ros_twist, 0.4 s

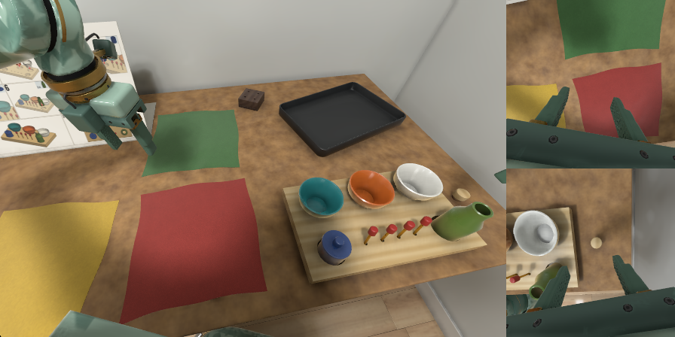R 521 -419 143, 14 10 -99, 50 -86 -1, 66. L 421 292 166, 8 -1 -100, -1 -100 1, 64. Base. Head 11 51. Camera 196 15 442, 61 12 -78, 20 -98 0

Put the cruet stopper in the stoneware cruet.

right_twist: {linear: {x: 0.054, y: 0.002, z: -0.122}, angular: {x: -0.16, y: 0.32, z: -0.34}}
right_gripper: {position: 0.066}
left_twist: {linear: {x: 0.000, y: 0.000, z: 0.000}, angular: {x: 0.00, y: 0.00, z: 0.00}}
left_gripper: {position: 0.064}
cmd_vel: {linear: {x: 0.000, y: 0.000}, angular: {z: 0.000}}
head: {pan: 0.00, tilt: 0.00}
